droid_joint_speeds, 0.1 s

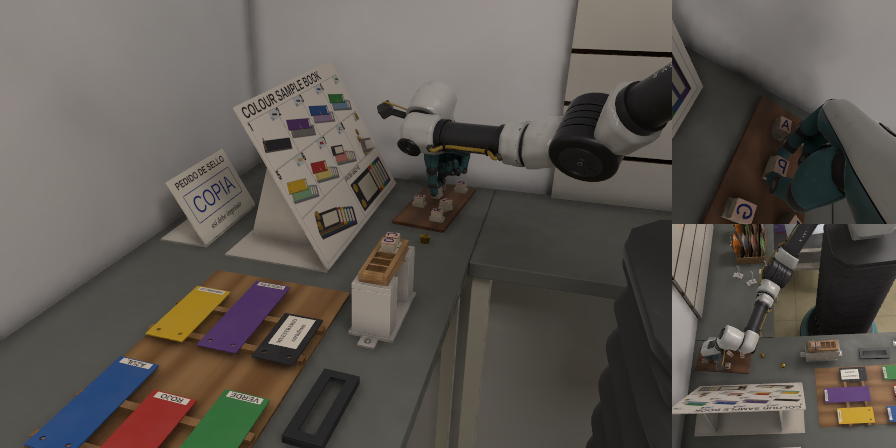R joints 28 40 50 -2 -79 86, 400 -693 34, 3 -1 -100, -25 -97 0, 5, tips 15 32 124, 16 60 125, 6 44 70, -10 40 62, -21 39 56. Torso joints 419. Base. Camera 271 501 496, 25 -87 -42, -96 -27 -1

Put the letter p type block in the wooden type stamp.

[-0.52, 0.22, 1.06, 0.39, -0.41, -0.18, 1.00, 0.000, 0.000, 0.000, 0.000, 0.000, 0.000, 0.000, 0.001, -0.010, 0.001, 0.000, -0.017, 0.000, 0.000, 0.000, 0.000, 0.000, 0.000, 0.00]
